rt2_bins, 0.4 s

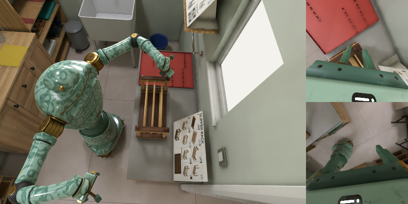R 403 -424 310, 0 0 -100, 0 -100 0, 110. L 550 389 268, 16 30 -94, 89 -46 0, 34. Base. Camera 660 -317 1297, -12 41 -90, 94 35 3

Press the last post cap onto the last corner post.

0 128 128 128 128 128 128 0 118 140 148 128 128 135 175 128 128 128
